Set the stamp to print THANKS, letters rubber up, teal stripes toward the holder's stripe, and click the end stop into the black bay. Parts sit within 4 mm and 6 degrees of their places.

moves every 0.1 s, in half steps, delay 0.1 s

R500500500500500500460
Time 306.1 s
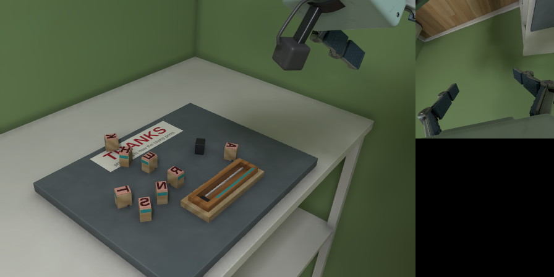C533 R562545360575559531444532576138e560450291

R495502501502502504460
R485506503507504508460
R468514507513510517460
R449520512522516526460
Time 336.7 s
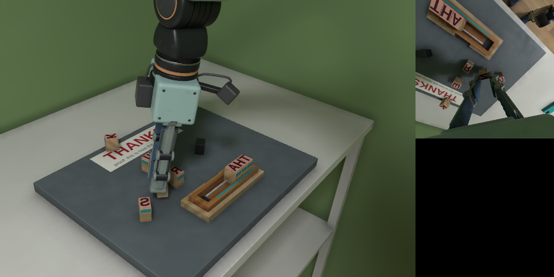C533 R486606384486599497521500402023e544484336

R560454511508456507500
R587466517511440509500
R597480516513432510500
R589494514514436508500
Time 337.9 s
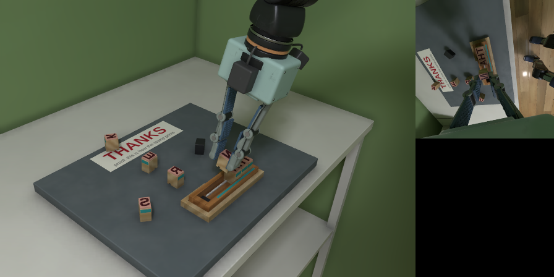C533 R513598389478598500577517438023e573475336

R500524500
R502522501
R500520500
R500516500
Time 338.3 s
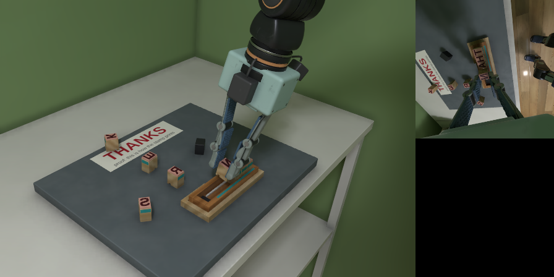C533 R513603389477597499576517438023e573478338

R502510501
R502506501
R503506499
R503504499498500496500
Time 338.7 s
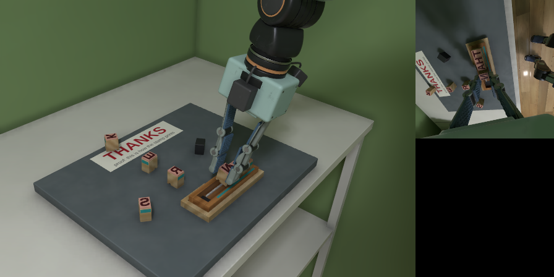C533 R513605389477597500576517438023e572479339

R502504501491500488500
R497508505487500483500e468528519
R496510507487500483500
R498508508491500488500
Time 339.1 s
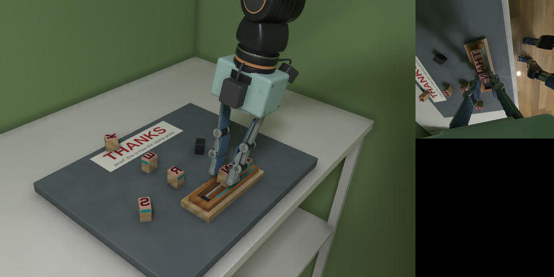C533 R513606390486599492577506437023e568482341

R500506504497500494500
R501504503
R501504503500500500500
R499504502
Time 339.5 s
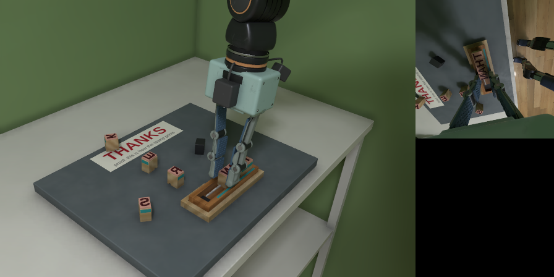C533 R513607391491599489578500437023e565486343

R500504500
hold
hold
R500504500500500500515
hold
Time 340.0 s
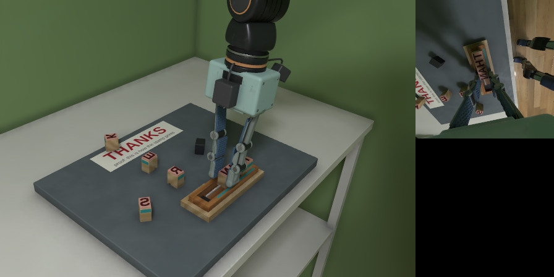C533 R513607391491599489578500437023e564486344

hold
hold
hold
hold
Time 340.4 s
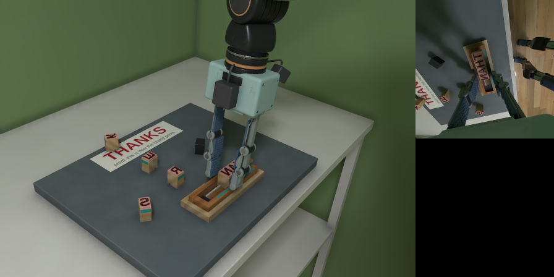C533 R513608391491599489578500437038e564486344

R500490500
R500476500
R495462504499496502500
R485452510500492504500
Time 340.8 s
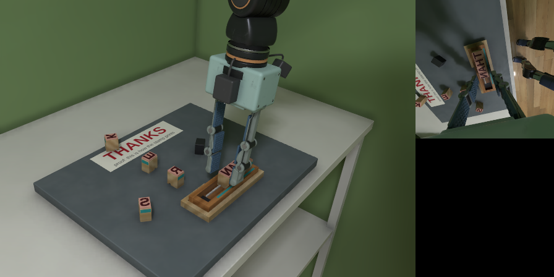C533 R513604391491599489578500437038e565485343

R467460518503484511500
R443478527508472518500
R424494540515462522500
R407500550527452525500e499536525
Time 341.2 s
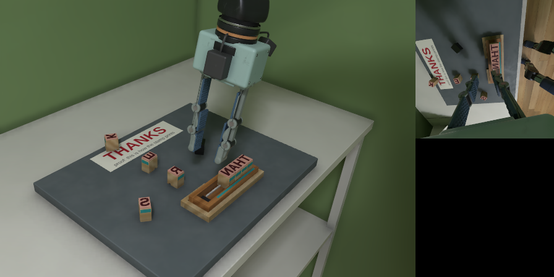C533 R503598396482598491587511451038e566485343

R398500554538450522500
R393500558548450516500
R395504559556452502500
R396506558562454489500
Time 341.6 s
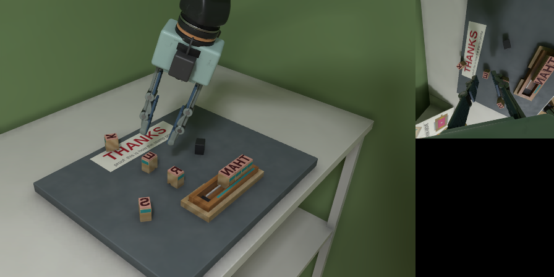C533 R481598408470595511595531493038e562492347

R405506549556460479500
R421506542548468472500
R439508534536476472500
R462506522524486479500
